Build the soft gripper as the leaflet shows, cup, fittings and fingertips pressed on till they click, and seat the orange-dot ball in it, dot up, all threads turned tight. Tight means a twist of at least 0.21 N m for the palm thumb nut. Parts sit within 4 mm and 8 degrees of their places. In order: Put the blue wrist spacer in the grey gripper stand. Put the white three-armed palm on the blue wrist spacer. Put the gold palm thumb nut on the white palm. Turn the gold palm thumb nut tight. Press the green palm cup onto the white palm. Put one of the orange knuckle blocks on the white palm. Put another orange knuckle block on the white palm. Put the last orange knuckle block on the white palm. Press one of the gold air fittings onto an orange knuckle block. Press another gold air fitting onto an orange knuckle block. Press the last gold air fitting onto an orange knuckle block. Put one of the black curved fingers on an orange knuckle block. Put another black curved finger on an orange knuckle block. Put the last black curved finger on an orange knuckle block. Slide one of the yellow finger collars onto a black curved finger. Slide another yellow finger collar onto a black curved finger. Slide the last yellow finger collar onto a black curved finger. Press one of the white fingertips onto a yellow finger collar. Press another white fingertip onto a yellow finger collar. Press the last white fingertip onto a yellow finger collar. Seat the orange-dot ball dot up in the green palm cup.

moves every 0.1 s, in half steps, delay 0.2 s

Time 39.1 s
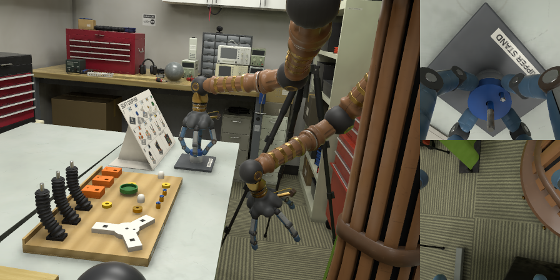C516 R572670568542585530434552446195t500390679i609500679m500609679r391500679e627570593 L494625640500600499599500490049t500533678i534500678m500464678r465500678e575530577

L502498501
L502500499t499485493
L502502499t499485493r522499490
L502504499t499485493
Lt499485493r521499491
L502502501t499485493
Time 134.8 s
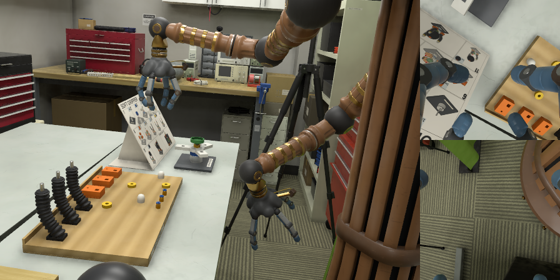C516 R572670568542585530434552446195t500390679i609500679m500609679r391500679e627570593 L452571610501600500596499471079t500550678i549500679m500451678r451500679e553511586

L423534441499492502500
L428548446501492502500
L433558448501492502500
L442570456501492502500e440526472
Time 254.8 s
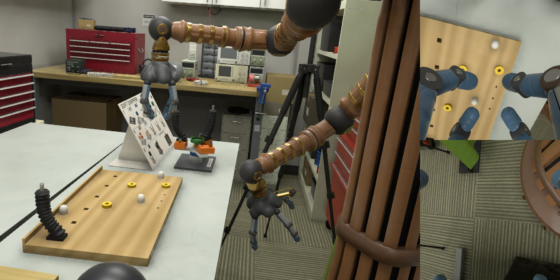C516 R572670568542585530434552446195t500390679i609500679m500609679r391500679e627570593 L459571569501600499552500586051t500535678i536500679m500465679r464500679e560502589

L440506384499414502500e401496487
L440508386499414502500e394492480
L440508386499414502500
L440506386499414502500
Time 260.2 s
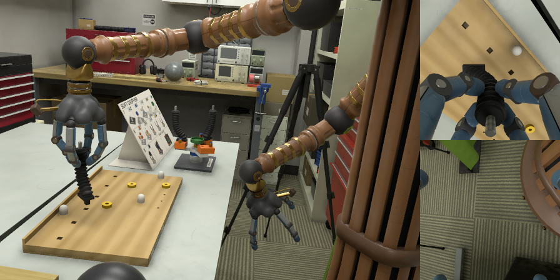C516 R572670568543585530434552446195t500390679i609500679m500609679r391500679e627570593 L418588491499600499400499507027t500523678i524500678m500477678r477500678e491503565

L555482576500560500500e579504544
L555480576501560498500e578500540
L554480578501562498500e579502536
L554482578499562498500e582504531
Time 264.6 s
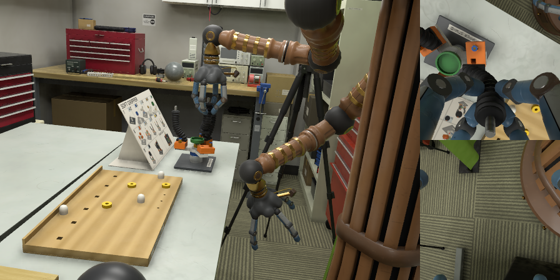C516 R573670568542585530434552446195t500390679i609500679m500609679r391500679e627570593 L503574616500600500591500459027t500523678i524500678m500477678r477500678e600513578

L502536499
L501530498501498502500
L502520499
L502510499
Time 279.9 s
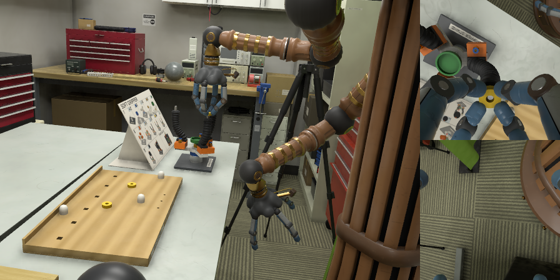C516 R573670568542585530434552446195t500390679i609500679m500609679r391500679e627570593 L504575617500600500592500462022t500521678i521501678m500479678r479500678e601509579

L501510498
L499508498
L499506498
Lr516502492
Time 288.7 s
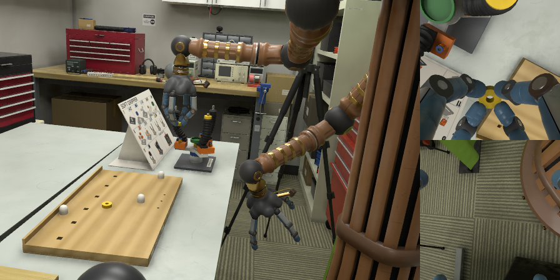C516 R572670568542585530434552446195t500390679i609500679m500609679r391500679e627570593 L475585607500600500592500462022t500521677i521500677m500479677r479500677e577513585

L551450577e518466505
L553452574e516470504
L551450575e510464505
L550452573e506464507
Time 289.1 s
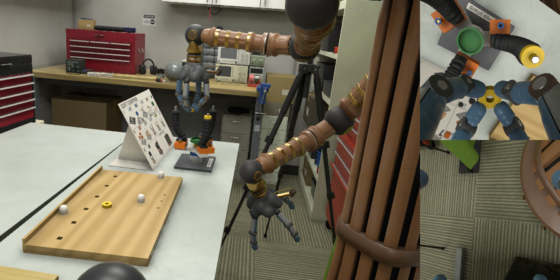C516 R572670568542585530434552446195t500390679i609500679m500609679r391500679e627570593 L488573627500600500592500462022t500521677i521500677m500479677r479500677e584505586

L551452575e504468505
L551456575e496468507
L550460573e495470506
L546472566e488476508
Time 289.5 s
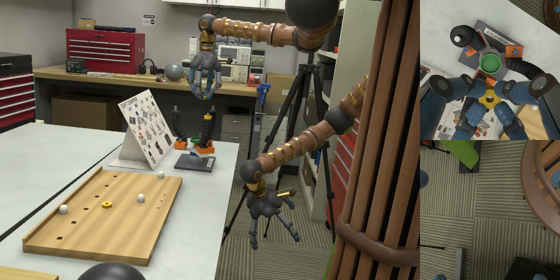C516 R573670568542585530434552446195t500390679i609500679m500609679r391500679e627570593 L499562644500600499593500462022t500521677i521500677m500479677r479500677e587498587

L539486555
L528508538
L517526522
L507532509
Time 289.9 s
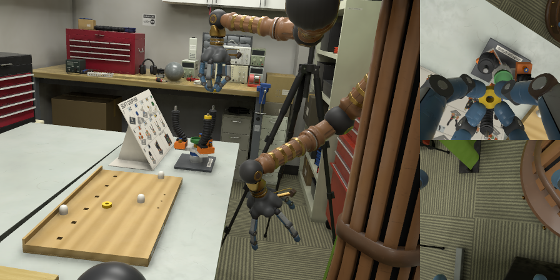C516 R573670568542585530434552446195t500390679i609500679m500609679r391500679e627570593 L509558658500600499592500462022t500521677i521500677m500479677r479500677e586492588

L500526500
L499514496
hold
hold
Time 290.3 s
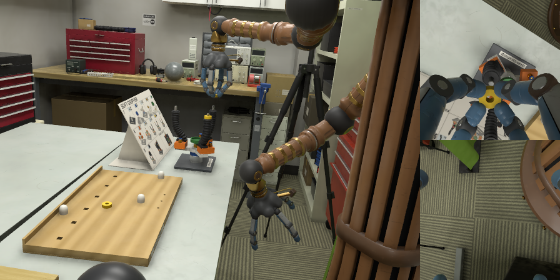C516 R573670568542586530434552446195t500390679i609500679m500609679r391500679e627570593 L510564660500600500592500462022t500521677i521500677m500479677r479500677e585495587

Li486501492
hold
L499498496
hold
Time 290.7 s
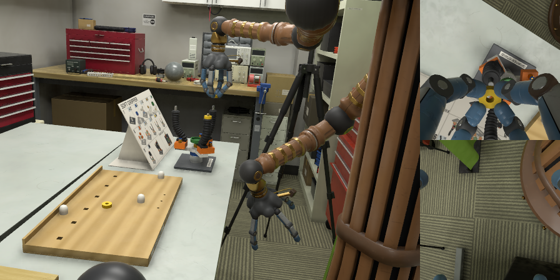C516 R573670568542586530434552446195t500390679i609500679m500609679r391500679e627570593 L510564660500600500592500462022t500521677i521500677m500479677r479500677e585496587

L499498496
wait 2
L501502496
L501506496
L499508496
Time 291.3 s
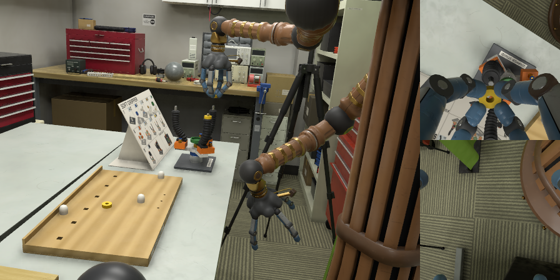C516 R573670568542585530434552446195t500390679i609500679m500609679r391500679e627570593 L510564660500600500592500462022t500521677i521501677m500479677r479500677e585496587

L499508498
L499510498
L501510496
L501508496
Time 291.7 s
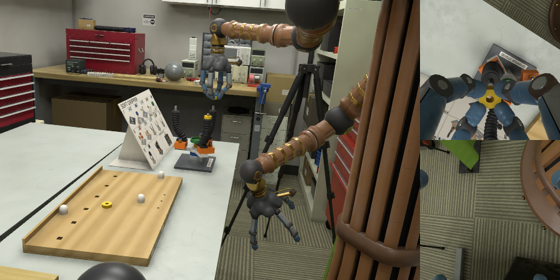C516 R573670568542585530434552446195t500390679i609500679m500609679r391500679e627570593 L510566660500600500592500462022t500521677i521501677m500479677r479500677e585497587

L499508496
L499510496e490500503
L499510496
L501508498
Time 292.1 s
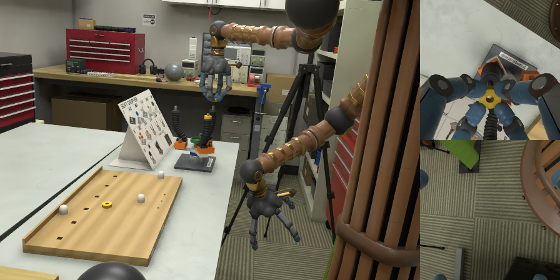C516 R573670568542586530434552446195t500390679i609500679m500609679r391500679e627570593 L510569660500600500592500462022t500521677i521501677m500479677r479500677e585498587

L501508496
L501508496
L499508498
L499510498
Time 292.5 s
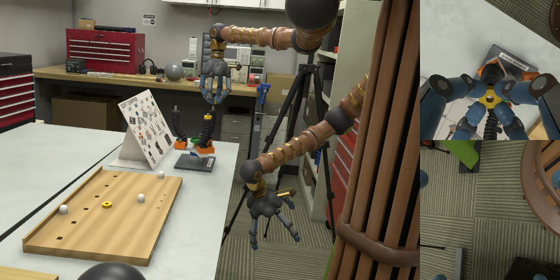C516 R573670568542586530434552446195t500390679i609500679m500609679r391500679e627570593 L510571660500600500592500462022t500521677i521501677m500479677r479500677e585499587

L499510498
L501508498
L501508498
L501510496
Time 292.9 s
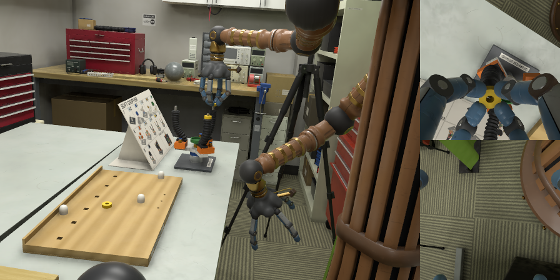C516 R573670568542585530434552446195t500390679i609500679m500609679r391500679e627570593 L509574660500600500592500462022t500521677i521501677m500479677r479500677e585500587

L499510496
L499508498
L499508498
L501510496
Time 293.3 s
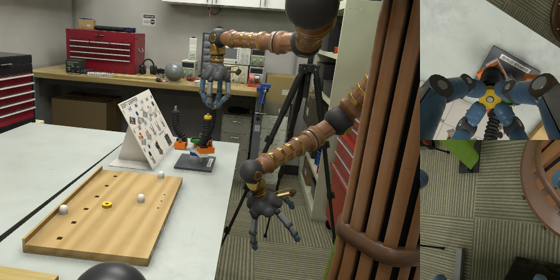C516 R573670568542586530434552446195t500390679i609500679m500609679r391500679e627570593 L510576660500600500592500462022t500521677i521501677m500479677r479500677e585502586

L501510496
L501506498
hold
hold
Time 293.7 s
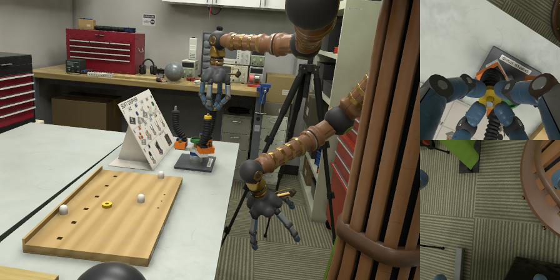C516 R573670568542585530434552446195t500390679i609500679m500609679r391500679e627570593 L510578660500600500592500462022t500521677i521501677m500479677r479500677e584503586

Lt500493497i490501495m500511495r512500494
Lt500498499i496500498m500504498r504500498
Lt500501500i501500500m500499500r499500500
Li501500500m500499500r499500500
L499500498t500502500i501500500m500498500r498500500
Lt500502500i502500500m500498500r498500500
Lt500506500i506500500m500493500r493500500
Lt500508501i509500501m500492501r492500501
Lm500493501
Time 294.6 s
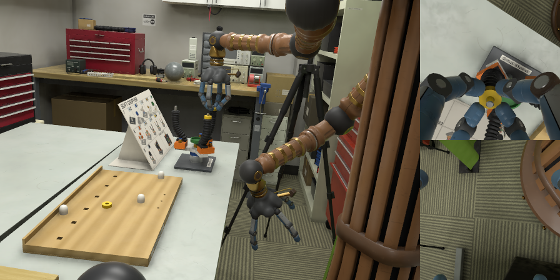C516 R573670568542585530434552446195t500390679i609500679m500609679r391500679e627570593 L510579660500600500592500462027t500524678i523501677m500477678r477501678e584503586

Lm500496501r496500501
hold
L501494496t500501500i501499500m500499500
L501490496
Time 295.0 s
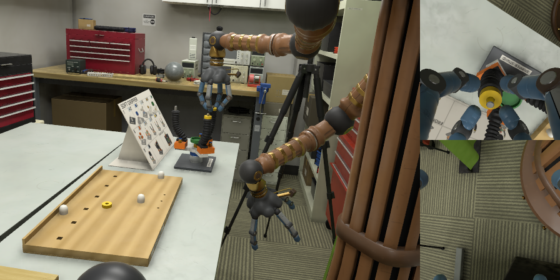C516 R573670568542585530434552446195t500390679i609500679m500609679r391500679e627570593 L510579660500600500592500462043t500532679i532501678m500469679r469501679e584503586

L499480498
L499470496
L497456490e499474504
L493448481
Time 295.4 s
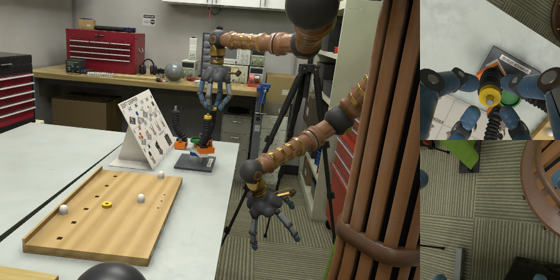C516 R573670568542585530434552446195t500390679i609500679m500609679r391500679e627570593 L510577660500600500592500462045t500532679i532500678m500468679r468501679e585502586

L477456457
L464472431
L455488415e502504499
L451500408e499510498
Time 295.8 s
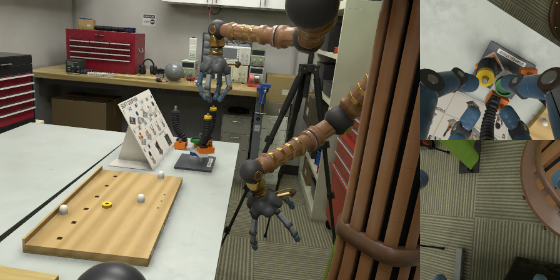C516 R573670568542585530434552446195t500390679i609500679m500609679r391500679e627570593 L508568657500600501592500462045t500533679i533500678m500468679r468501679e587498587

L450510404e493520498
L450514404e485520500
L448516407
L448518407
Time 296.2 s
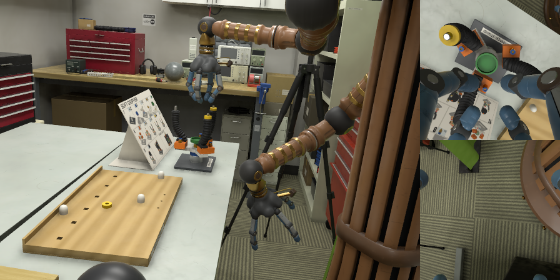C516 R573670568542585530434552446195t500390679i609500679m500609679r391500679e627570593 L497566636500600501592500462045t500533679i533500678m500468679r468501679e589500586

L450520404
L450520406e469524501
L451522408e465520502
L451522408e463520502
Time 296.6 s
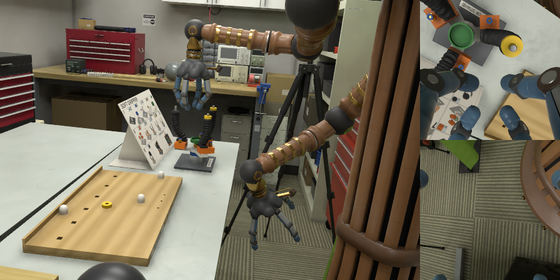C516 R572670568542585530434552446195t500390679i609500679m500609679r391500679e627570593 L485570615500600501592500462045t500533679i533500678m500468679r468501679e585506585

L453526408
L453526408
L453526409
L451526410e448524498
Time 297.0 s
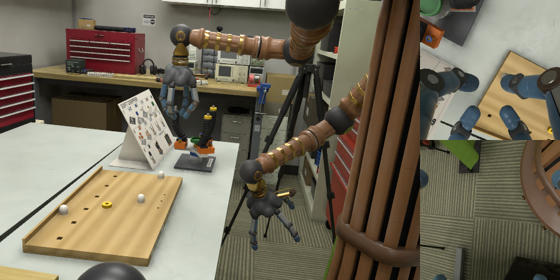C516 R572670568542585530434552446195t500390679i609500679m500609679r391500679e627570593 L474576595500600501592500462045t500533679i533500678m500468679r468501679e578510585

L451528410
L453528409
L453530409
L453530409e437528489
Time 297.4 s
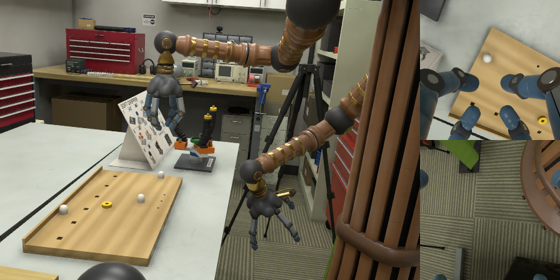C516 R572670568542585530434552446195t500390679i609500679m500609679r391500679e627570593 L463582575500600500592500462045t500533679i533500678m500468679r468501679e566516585

L454532411e436526487
L454534413e434530481
L454536413e435532477
L456536413e435530475
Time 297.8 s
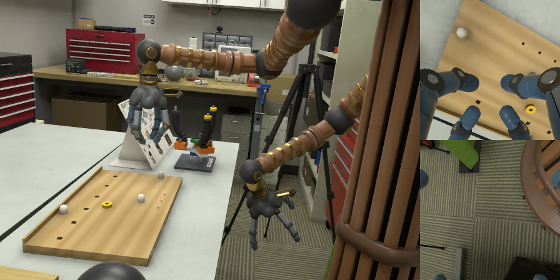C516 R572670568542585530434552446195t500390679i609500679m500609679r391500679e627570593 L452590555501600500592500462045t500533679i533500678m500468679r468501679e552523582

L456538413e433532471
L457540415e435532469
L458544418e438530466
L461546424e444530464
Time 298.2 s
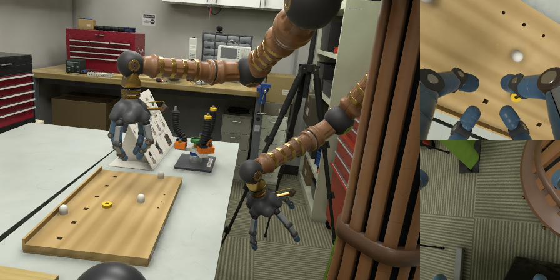C516 R572670568542585530434552446195t500390679i609500679m500609679r391500679e627570593 L441598536501600500592499462045t500533679i533500678m500468679r468501679e537530577

L469548434e455530465
L475548449e466526468
L484546467e481524476
L493544483e493520483
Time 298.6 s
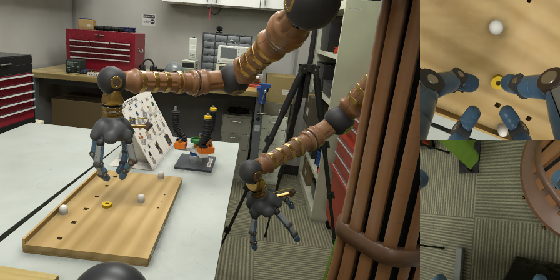C516 R572670568542585530434552446195t500390679i609500679m500609679r391500679e627570593 L432609519501600500592499462045t500533679i533500678m500468679r468501679e523536569

L500534494
L501524498
L504512501
hold
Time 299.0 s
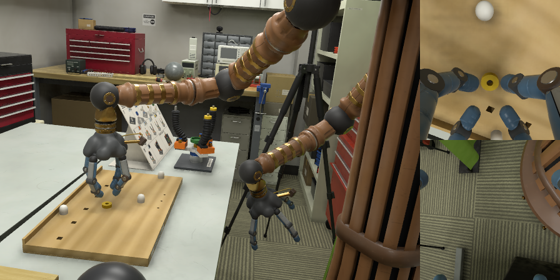C516 R572670568542585530434552446195t500390679i609500679m500609679r391500679e627570593 L430619515501600500592499462045t500533679i533500678m500468679r468501679e520540564

hold
L502498499
hold
hold
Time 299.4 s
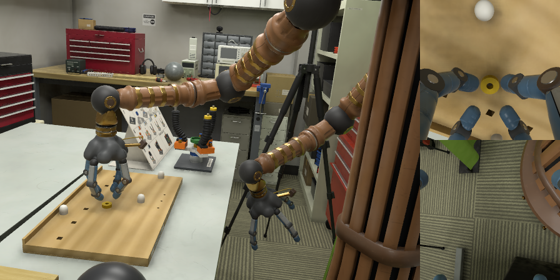C516 R572670568542585530434552446195t500390679i609500679m500609679r391500679e627570593 L430621515500600500592500462045t500533679i533500678m500468679r468501679e521541564

hold
L504496501
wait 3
L501510498
L501524498
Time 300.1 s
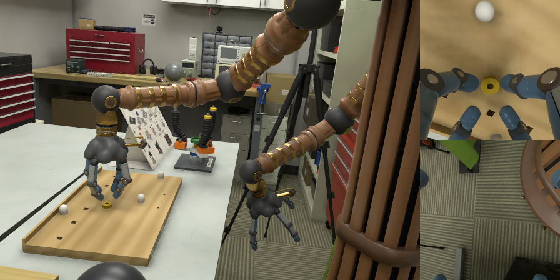C516 R572670568542585530434552446195t500390679i609500679m500609679r391500679e627570593 L430621515500600500592500462045t500533679i533500678m500468679r468501679e521541564

L501530498
L502528499
L502524501
L504518499
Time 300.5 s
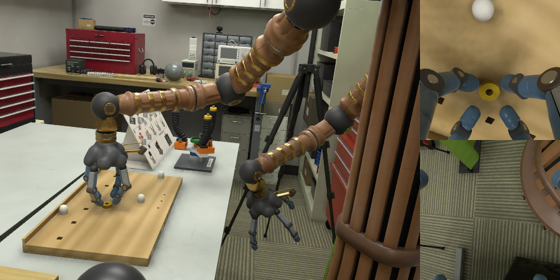C516 R572670568542585530434552446195t500390679i609500679m500609679r391500679e627570593 L430626514501600500592499462045t500533679i533500678m500468679r468501679e521543562

L504510499
hold
Lr499499500
Lm500499501
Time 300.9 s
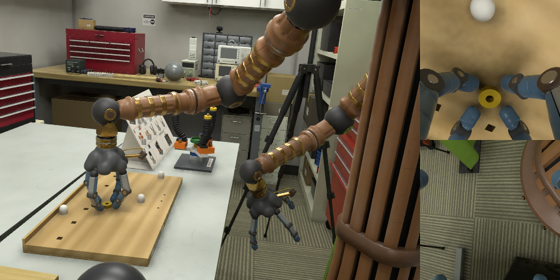C516 R572670568542585530434552446195t500390679i609500679m500609679r391500679e627570593 L430630515500600500592500462045t500532678i532500678m500468678r468500678e522545561

Lt500498501i498500501m500502501r502499501
Lt500493501i493500501m500507501r508500501
Lt500488500i489500500m500512500r512500500
Lt500497498i496500498m500505498r504500498
Lt500492496i488500495m500512495r511500495
Lt500489495i483500492m500517492r516500492
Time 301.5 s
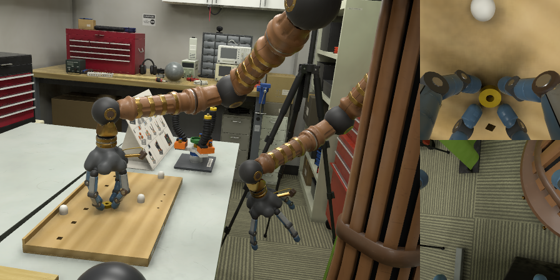C516 R572670568542585530434552446195t500390679i609500679m500609679r391500679e627570593 L430629515500600500592500462033t500526679i527500679m500473680r474500679e522545561

Lt500488495i483500492m500517492r517500492
hold
L502500499e497494503
L502496499
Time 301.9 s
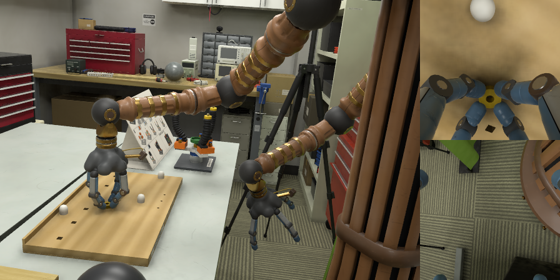C516 R572670568542585530434552446195t500390679i609500679m500609679r391500679e627570593 L430630515500600500592500462022t500521677i521500677m500479677r479500677e522545561

L502490499
L502484499
L504480499
L504470501
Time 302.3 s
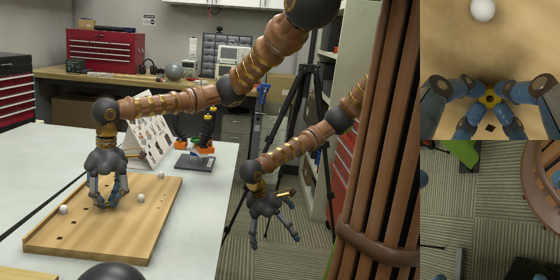C516 R572670568542585530434552446195t500390679i609500679m500609679r391500679e627570593 L430629515500600500592500462022t500521677i521500677m500480677r479500677e521544562

L504460507
L509454523
L513450538e516472527
L519446553e526466534
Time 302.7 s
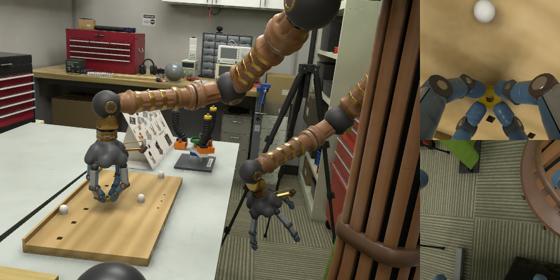C516 R572670568542585530434552446195t500390679i609500679m500609679r391500679e627570593 L430623515500600500592500462022t500521677i521500677m500480677r479500677e522542563

L524444568e535466536
L527444580e542468536
L527444588e543464535
L530448591e547464532
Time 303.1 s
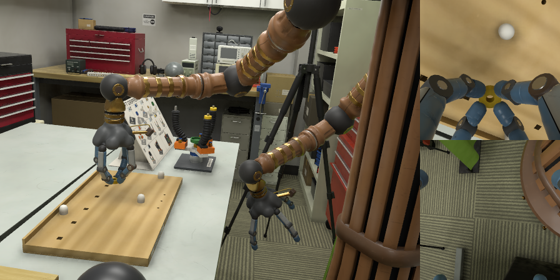C516 R572670568543585530434552446195t500390679i609500679m500609679r391500679e627570593 L433614525500600500592500462022t500521677i521500677m500480677r479500677e528536571

L532450591e546464530
L530450591e546464528
L530452591e543462525
L531452593
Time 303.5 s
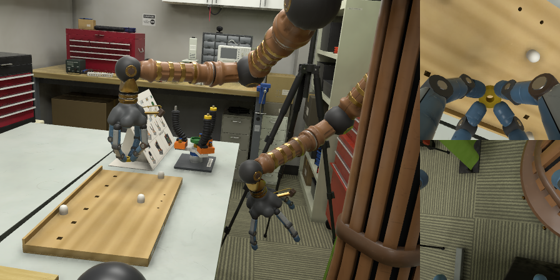C516 R572670568542585530434552446195t500390679i609500679m500609679r391500679e627570593 L440601547500600500592500462022t500521677i521500677m500480677r480500677e540528578

L531450593
L531450593
L531450593
L530452591e530458516
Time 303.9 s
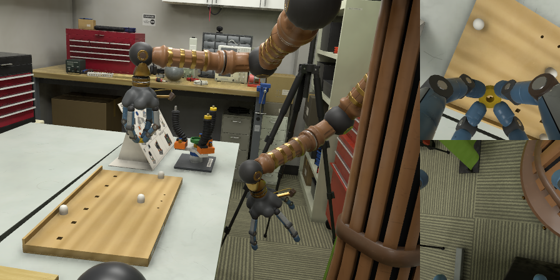C516 R572670568542585530434552446195t500390679i609500679m500609679r391500679e627570593 L446591565500600500592500462022t500521677i521500677m500480677r480500677e550520583

L530450591
L530450591
L530452591
L531452593
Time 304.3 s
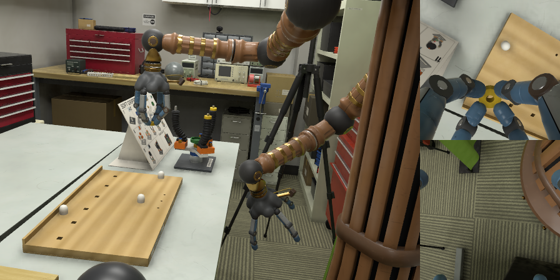C516 R572670568542585530434552446195t500390679i609500679m500609679r391500679e627570593 L453579589500600500593500462022t500521677i521500677m500480677r480500677e557511587

L530450591e509460510
L528450592e505460509
L530452591e500462508
L530456591e498464507
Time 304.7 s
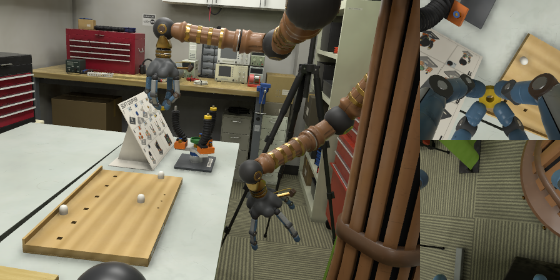C516 R572670568542585530434552446195t500390679i609500679m500609679r391500679e627570593 L458570607500600499592500462022t500521677i521500677m500480677r480500677e562504589

L530458589e491466507
L528470582e487476504
L523484572e482482503
L517508551
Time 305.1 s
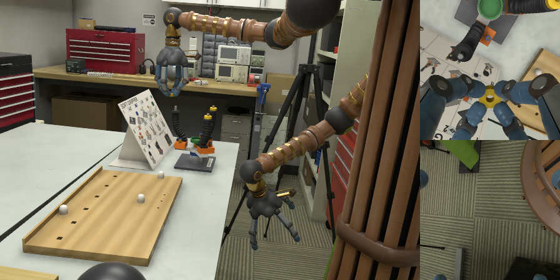C516 R572670568542585530434552446195t500390679i609500679m500609679r391500679e627570593 L466559630500600499593500462022t500521677i521500677m500480677r480500677e562496590

L510528528
L505532511
L502526501
L501512498
